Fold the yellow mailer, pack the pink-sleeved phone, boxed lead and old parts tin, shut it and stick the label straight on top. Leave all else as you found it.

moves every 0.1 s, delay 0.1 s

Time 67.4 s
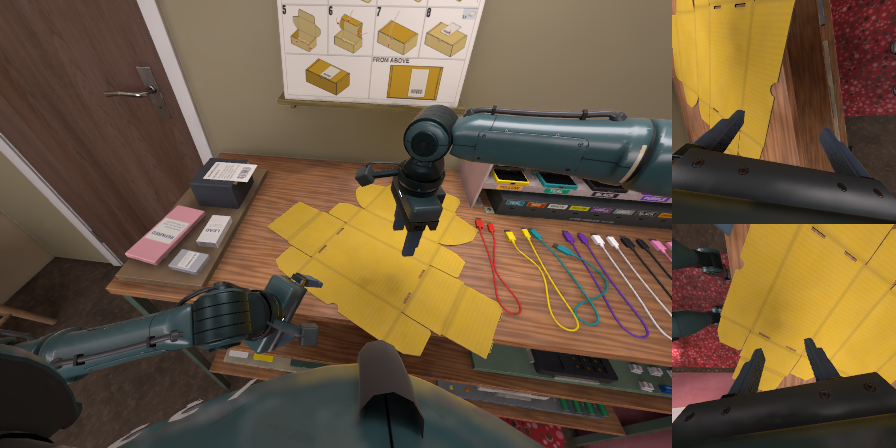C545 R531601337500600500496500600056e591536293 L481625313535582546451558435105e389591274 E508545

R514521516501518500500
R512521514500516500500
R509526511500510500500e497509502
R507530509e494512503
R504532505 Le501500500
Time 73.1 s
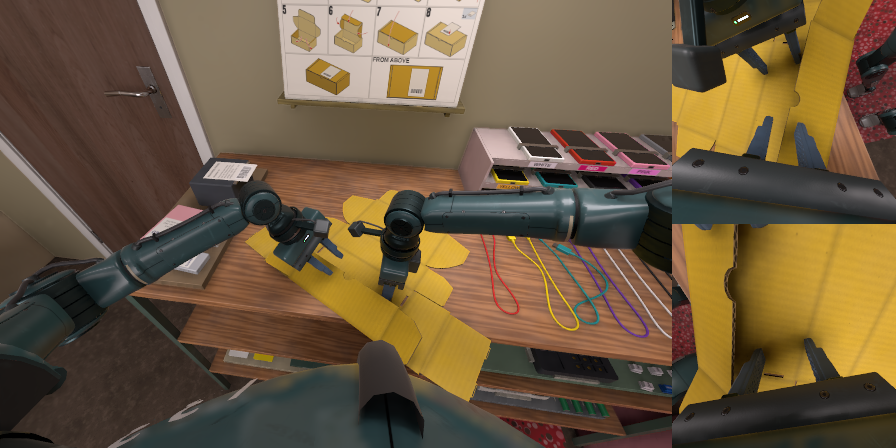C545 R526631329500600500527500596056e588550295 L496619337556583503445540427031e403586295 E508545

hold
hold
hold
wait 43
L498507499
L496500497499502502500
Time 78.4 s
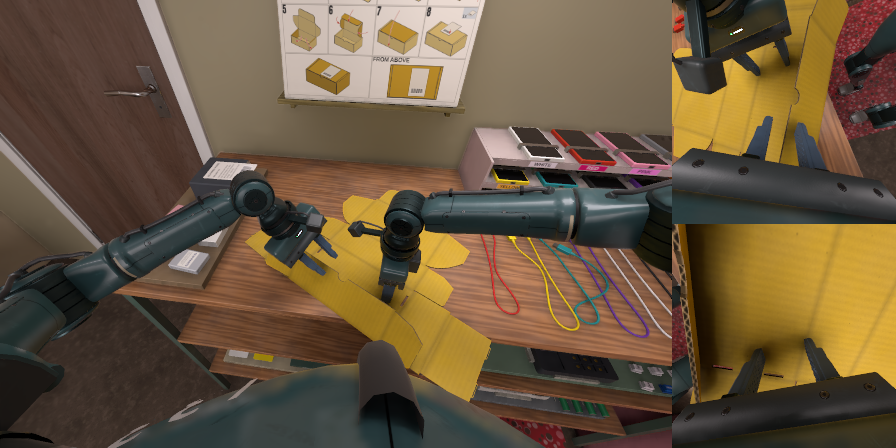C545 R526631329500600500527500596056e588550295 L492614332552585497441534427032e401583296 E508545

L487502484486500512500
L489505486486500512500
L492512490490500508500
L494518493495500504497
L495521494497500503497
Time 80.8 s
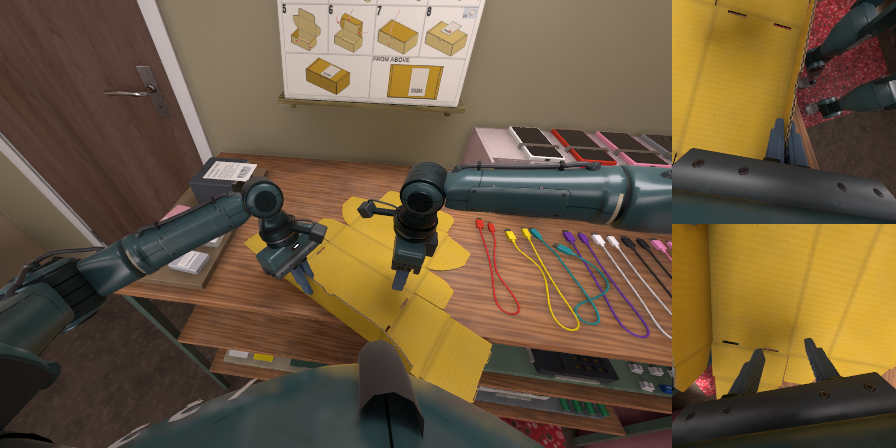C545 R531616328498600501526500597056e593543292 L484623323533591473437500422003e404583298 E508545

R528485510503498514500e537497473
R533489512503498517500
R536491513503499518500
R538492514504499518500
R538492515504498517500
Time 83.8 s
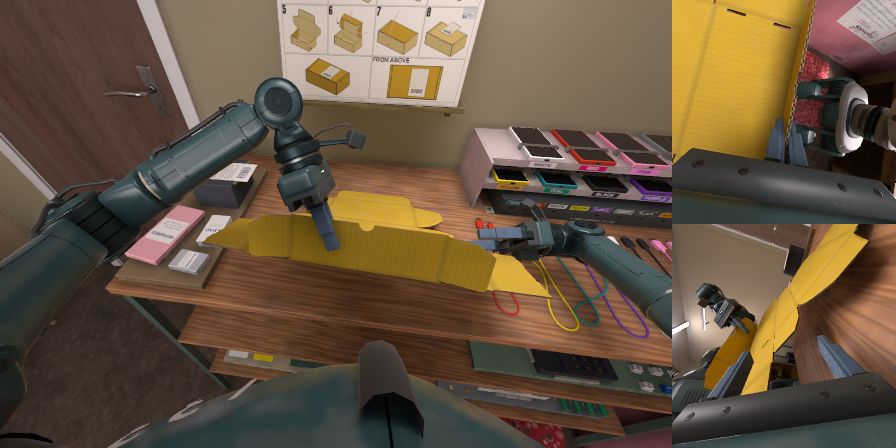C545 R568609342400507507509588546090e605578271 L496584318534582453481457412003e416567313 E508545

hold
hold
R482501504500497498500e491507504
R463501507500493496500
R455501509499492496500
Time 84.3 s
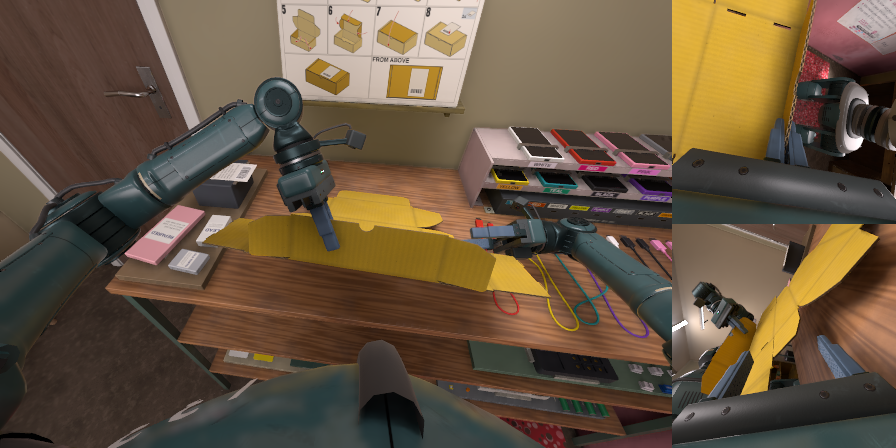C545 R562609343400509503509588546090e603579271 L496584318534582454481458411003e416567313 E508545

R457501509499493496500
R461501507
R468500506500499499485 L500502500501500500500
R482500503 L500512499504500499500
R494500501500500500470 L500523498507500499500
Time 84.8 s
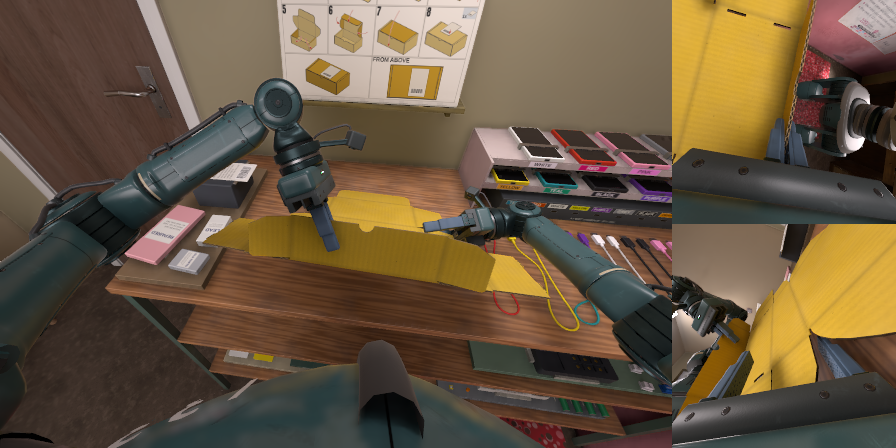C545 R542609348401514495510588546090e595580278 L496585318534583455481459411003e416567312 E508545

L500532497510500498500
R500500500500500500460 L500536497513500497500
R498499499500499500460 L500538498514499497500
R498499499500499500460 L500538498514499497500
R498500499500500501460 L501536499513498497500
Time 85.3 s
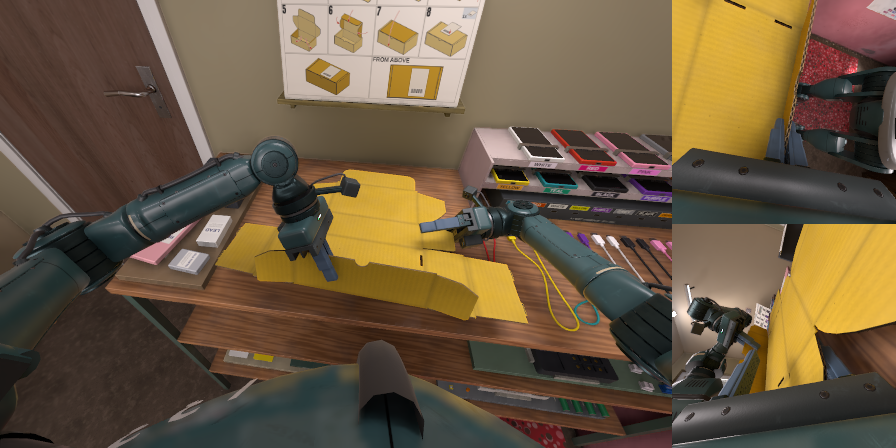C545 R542609348401514495510588546067e594580279 L495604316537589472479479405003e409574306 E508545

R497500498500500501460 L501533499512499497500
R498500498500500500461 L501529499511499497500
R498500499500500500460 L501525499509499497500
R499500500500500500464 L500520500505500499500
R500501500502500500500 L500516500502500500512
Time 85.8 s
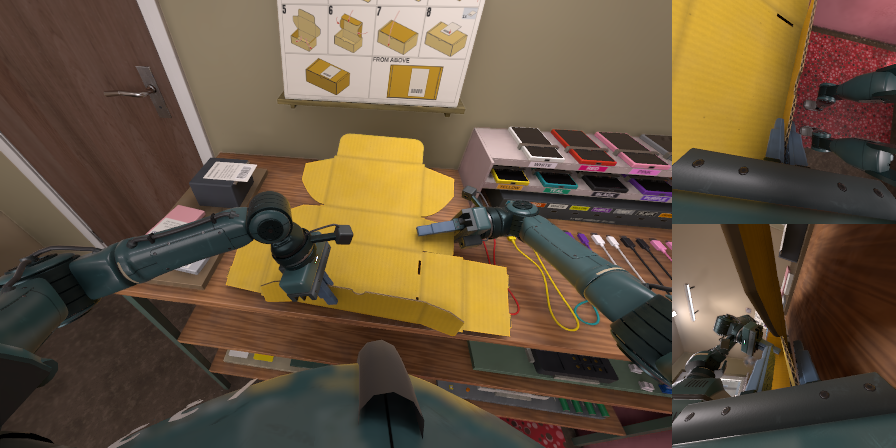C545 R541609348401514495510588546023e594580279 L495620315542590491479499402003e403581298 E508545

R500502501508500499500 L500510499504500500500
R501504502515500498500 L499503497507500499527
R500506500519500497500 L499498497509500499500
R500506499519500496500 L499498498508500499521
R500507499519500496500 L500496498507500499500
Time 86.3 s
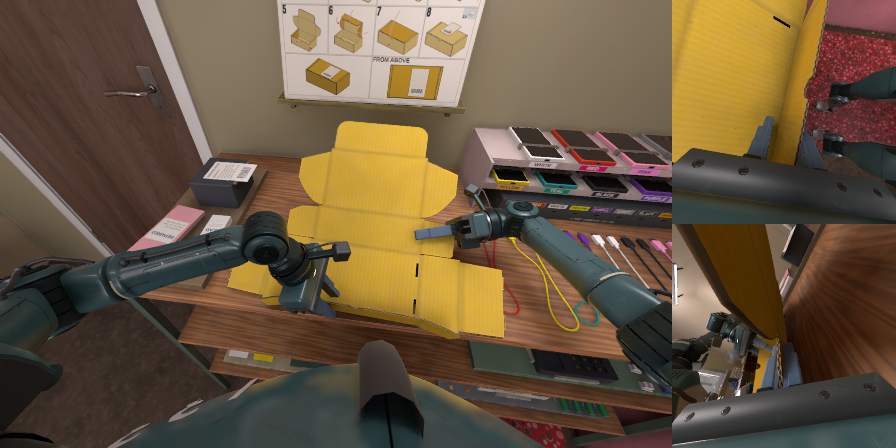C545 R541611348402519498513575564003e596581277 L495623314543590501480511403035e400583295 E508545

R500508498520500496500e510502490 L499491498505500499500
R500507497520500496500 L495478498500500501500
R499507495520500496500 L490466497495500503500
R499507495520500496500 L484467493493499504500
R499507495519500497500 L479475490493499504500
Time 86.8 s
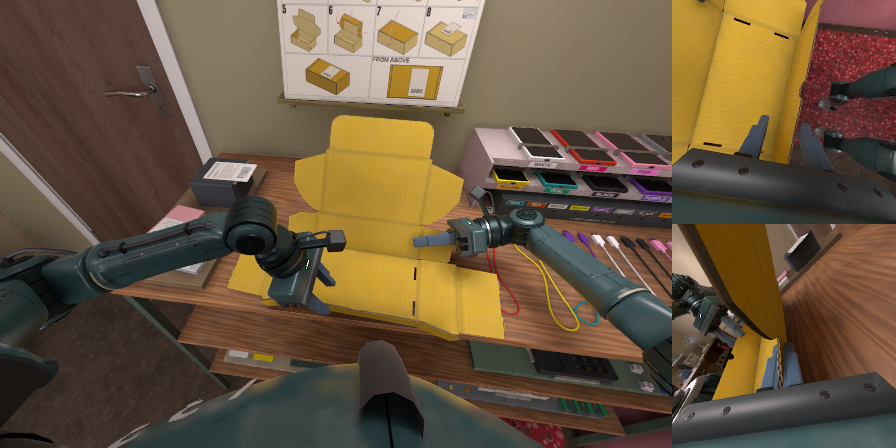C545 R541615346404526507519547586003e600583271 L492612313542591502480512403042e398579296 E508545

R499506494519500497500 L471488486494498504500
R499506494519500496500 L464499482494497504500
R499506493518500497500 L461505479493497504500
R499506494516500497500 L463506480494498504500
R499505495514500498500 L477503488
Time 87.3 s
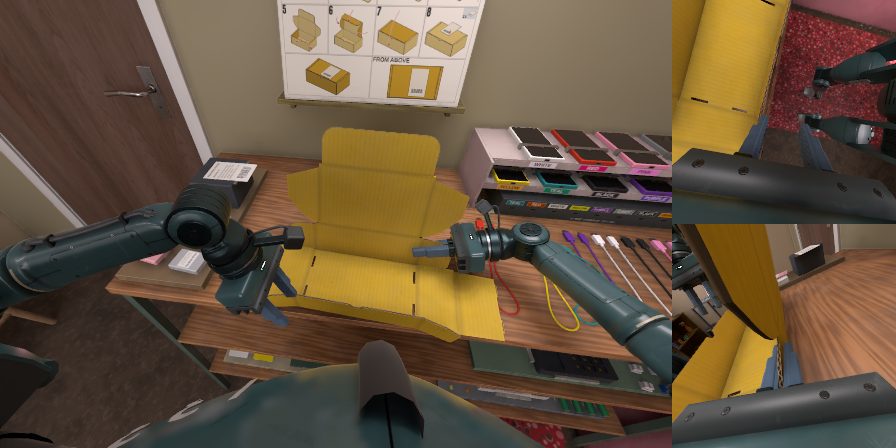C545 R541618343406529516521514597003e604587262 L474608304535594493484499401042e386571290 E508545

R499503497512499498500 L493501496499500501500
R499502506507497499500
R499501514503495500500
R498500511501496500500
hold
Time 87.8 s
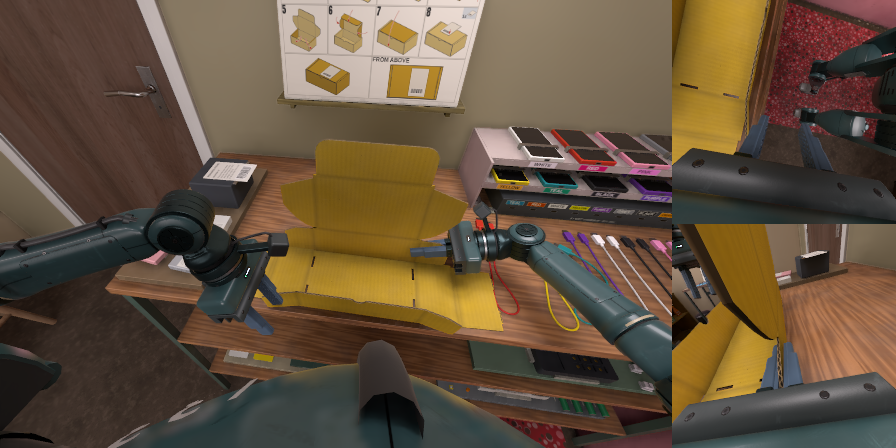C545 R540620345406529515516501599003e602588263 L470609302533594492484497401042e381568285 E508545

L500500500
hold
R500501500 L499502501
R500506500 L497512501
R500510500 L495523501501499500500
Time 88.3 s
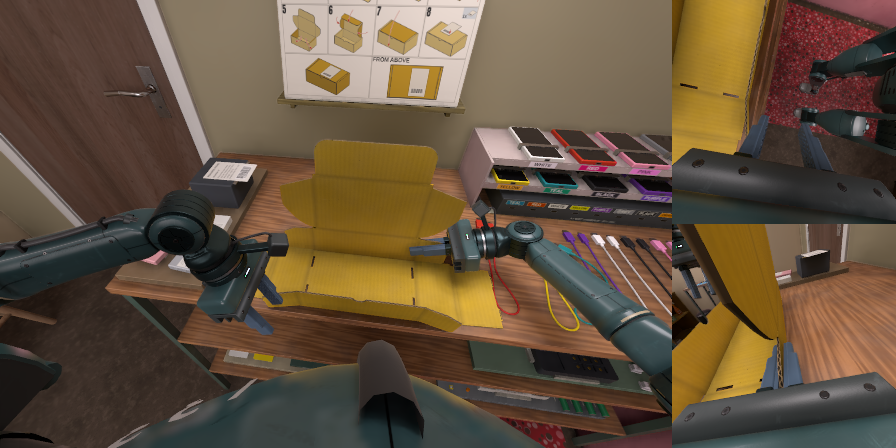C545 R540620346406529515516501599003e601588265 L470610302533594492484497401042e381568285 E508545

R500507500 L494528501502499500500
L494526505503500499500
L494517523507500499500
L494505540511500499510
L499499536508500499500e503497507
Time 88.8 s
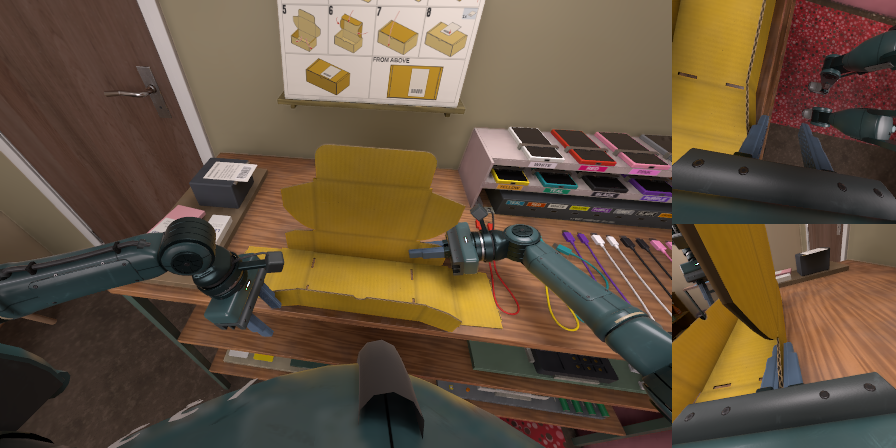C545 R540622346406529515516501599003e600589265 L467622309534594500485505401042e379570281 E508545

L506499524503500500512
L514499517501500502500
L520499513501499503500
L523499509502499504500
L524500506502500506493
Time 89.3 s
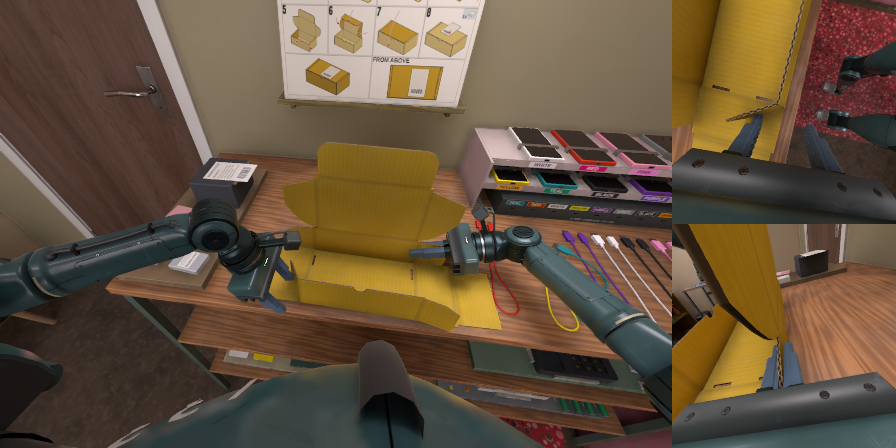C545 R540622346405528516517500599003e600589265 L473621320532595505485510402057e385573288 E508545

L523500503501500506500
L522500500501499506484
L519500498501499506500
L516500496501500505481
L513499495
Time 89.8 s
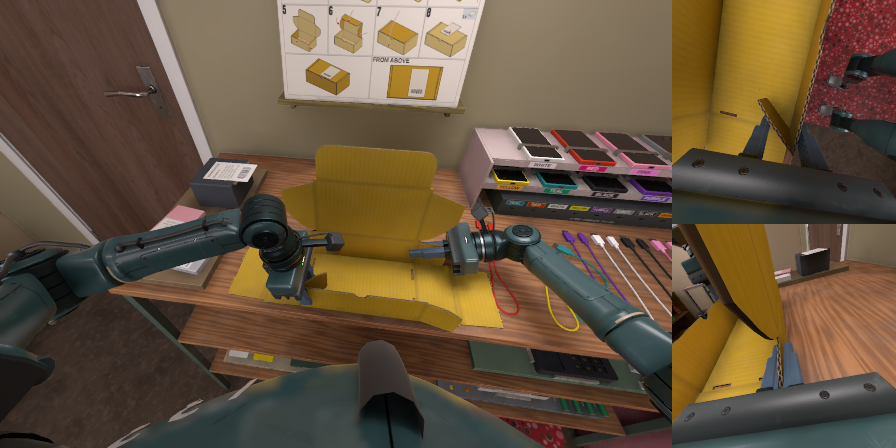C545 R540622346406529515516500599003e600589265 L484621321520598507485511402032e400578299 E508545

L511499495500500501481
R497502499 L508499497
L507499499
hold
L504499501501500498512
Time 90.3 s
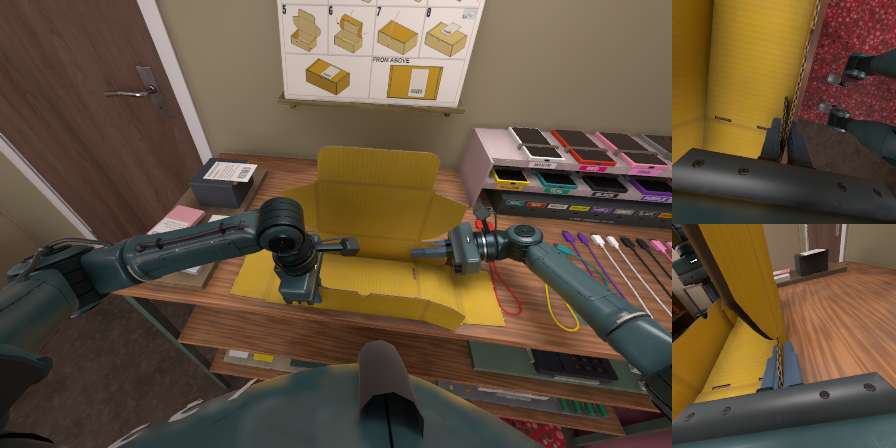C545 R541622346406529516516499599003e601589265 L488621318517598507485509402011e406580301 E508545

L502499502
L498500503501500499522
L494501504
L490502505500500499520
L485501506499501496500
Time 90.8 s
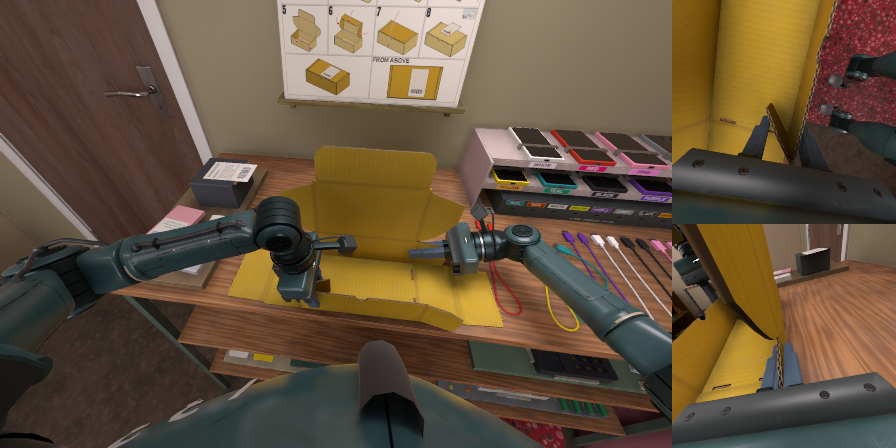C545 R540622346406529515516500599003e600589265 L487621320519598508485511402041e405580301 E508545

L481501506499501494512
L477500502499501493500
L475499499499501493500
L474500494499501493500
L476501491499501493500
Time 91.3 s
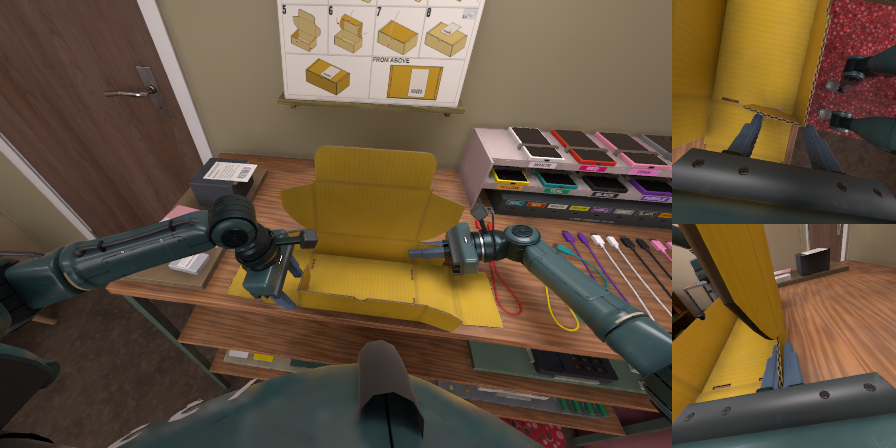C545 R540622346406529515516500599003e600589265 L475621321530595506485511402058e391576292 E508545

L486500494
L496500499499500499500
hold
L500500501500500500500
L500500500
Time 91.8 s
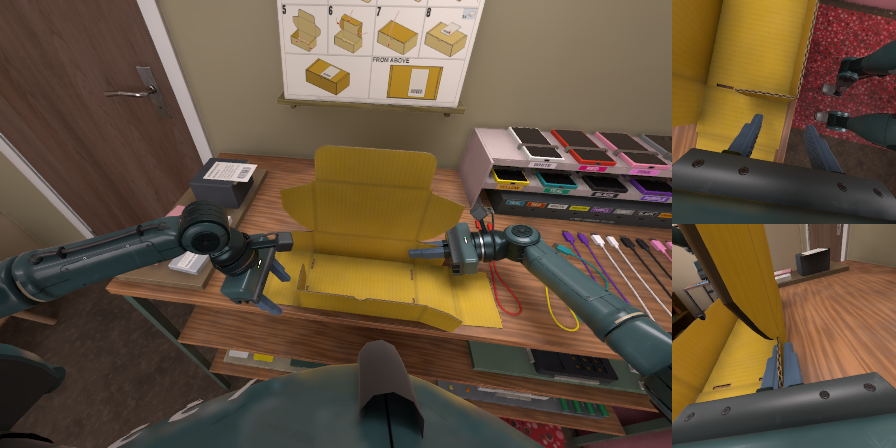C545 R540622346405529515516500599003e600589265 L470621319535594504485510402058e383572285 E508545

L500500501500499500516
L498500506498493499500
L495501511497486497500
L494501513497483497500
L494500514497483497500
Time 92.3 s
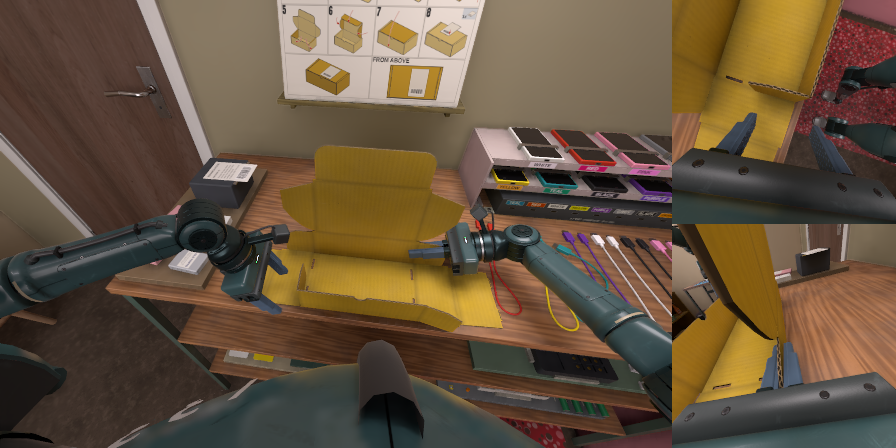C545 R540622346406529515516500599003e600589265 L469621322537593507499508400074e382572285 E508545

L494500514497484497500
L494501514496484497500
L494501514496483497500
L494500514497483497500
L494500514497484497500
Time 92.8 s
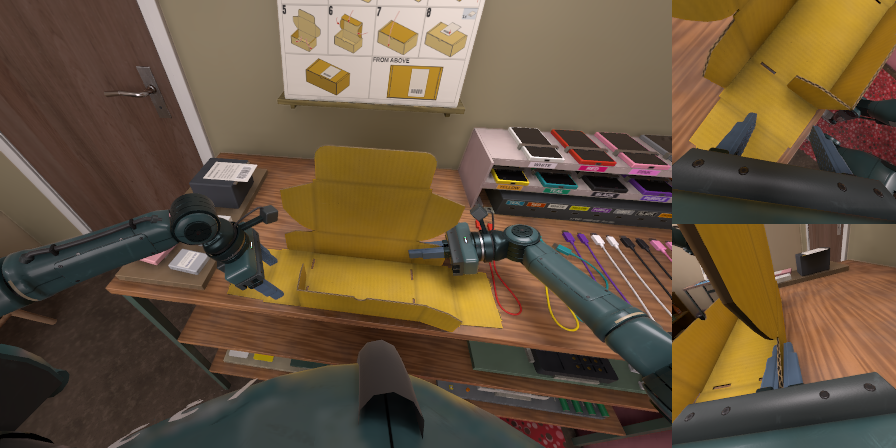C545 R540622346406529515516500599003e600589265 L465621330539591513531500405074e381572283 E508545

L494500513497484497500
L494500513497483497500
L494501514497483497500
L494501514496484496500
L494500514496484496500
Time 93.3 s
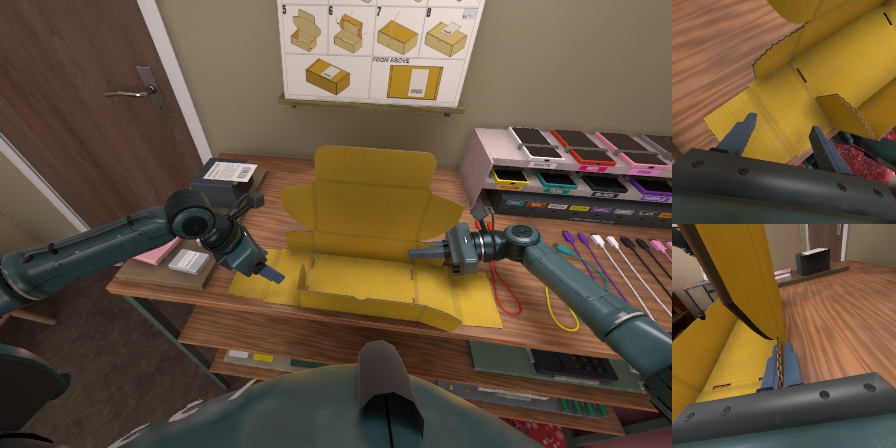C545 R540622346406529515516500599003e600589265 L462621337539590520559492420074e381572282 E508545

L493500514497484497500
L493501514497484498500
L494501514497483497500
L494500513497483497500e501499502
L493500514497484497500
